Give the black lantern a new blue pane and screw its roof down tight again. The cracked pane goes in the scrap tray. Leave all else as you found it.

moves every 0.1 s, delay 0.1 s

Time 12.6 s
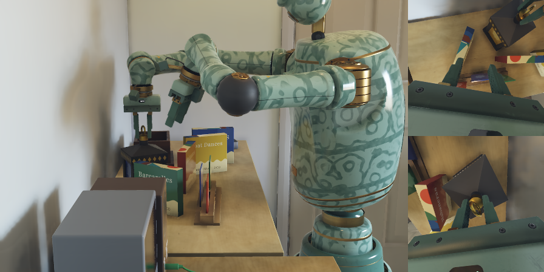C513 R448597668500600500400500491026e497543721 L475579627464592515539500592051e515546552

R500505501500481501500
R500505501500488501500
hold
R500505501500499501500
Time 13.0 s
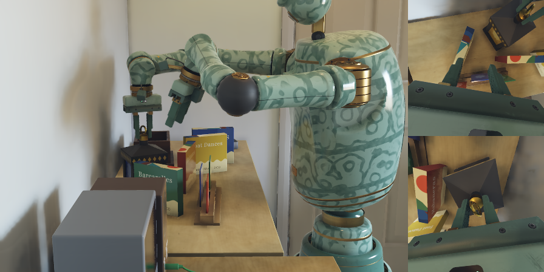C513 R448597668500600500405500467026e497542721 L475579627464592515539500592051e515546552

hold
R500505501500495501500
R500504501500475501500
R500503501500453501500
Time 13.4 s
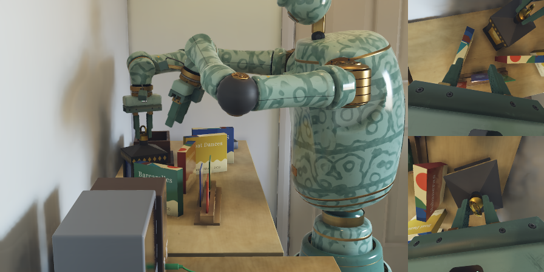C513 R448597668500600500412500453026e497541721 L475579627464592515540500592051e515546552

R500502501500442501500
R500501501499439501500
R500501501499439501500
R500500501499438501500
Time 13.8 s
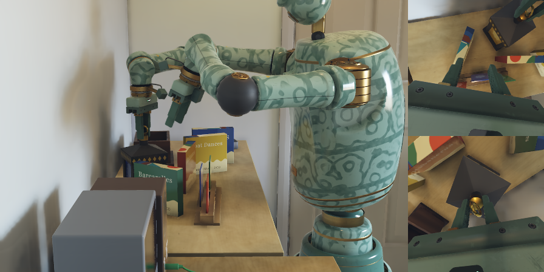C513 R448597668500600501478501402026e497538720 L475579627464592515539500592051e515546552

R500500500498439501500
R500500500498439501500
R500500500498439501500
R500500500498439500500
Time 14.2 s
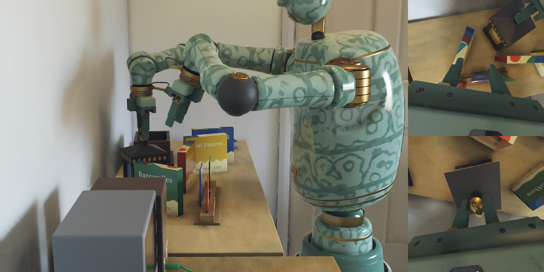C513 R448597668499600501554501416026e498536720 L475579627464592515540500592051e515546552

R500500500498440500500
R500500500499440499500
R500500500499440499500
R501500500499439500500
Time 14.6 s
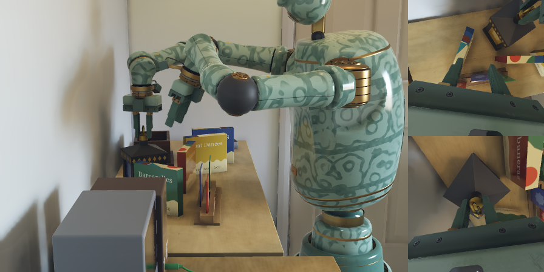C513 R448597668499600500600501499026e498533720 L475579627464592515540500592051e515546552

R501500500499439500500
R501500500499440500500
R501500500499439500500
R501500500499440500500
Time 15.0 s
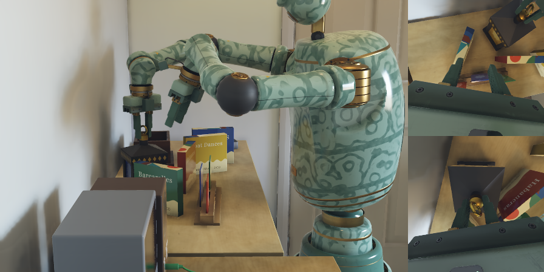C513 R448597668499600500572500570026e498532719 L475579627464592515539500592051e515546552

R501500500499439500500
R501500500499444500500
R501500500499464500500
hold
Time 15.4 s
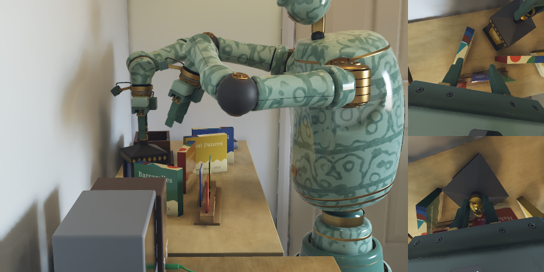C513 R448596668499600501497499600026e498531718 L475579627464592515539500592051e515546552

R501500500499498500500
hold
R501500500499504500514
R501500500499525500500
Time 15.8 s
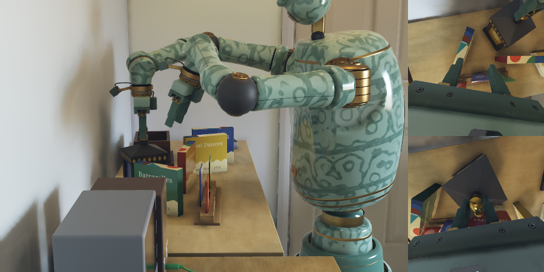C513 R448596668499600501493499600026e498530718 L475579627464592515540500592051e515546552

R501501500499547500500
R501500500500558500500
R501499500500559499500
R501499500500560499500
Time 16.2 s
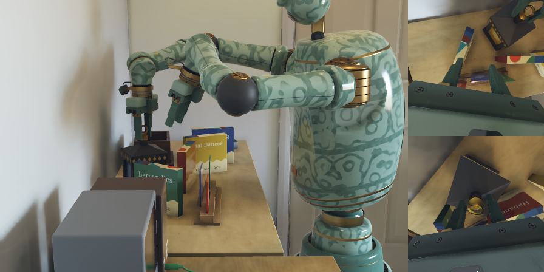C513 R448597668500600500565500576040e498532719 L475579627464592515540500592051e515546552

R500499501500560500500
R500499500501560500500
R501500500501560500500
R501500500500560500500
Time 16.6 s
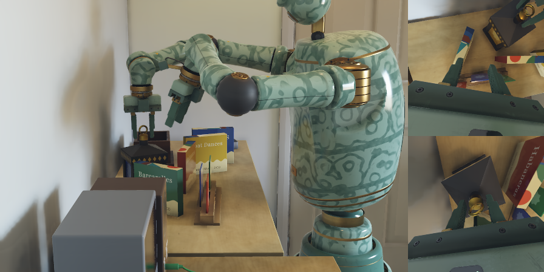C513 R448597668500600500600500499040e498533719 L475579627464592515540500592051e515546552

R500499500500560500500e499507502
R500499500500560500500
R501500500500560500500
R501499500500560500500
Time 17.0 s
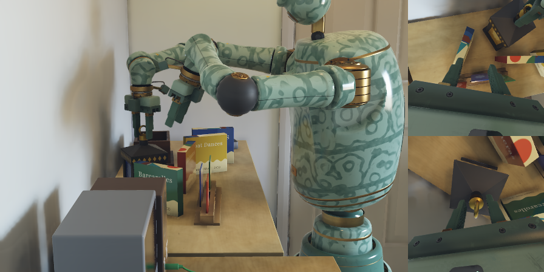C513 R448597668499600500571500429040e498535720 L475579627464592515540500592051e515546552

R501499500501560499500
R500500500501559499500
R500500500500559500500
R501499500500560500500
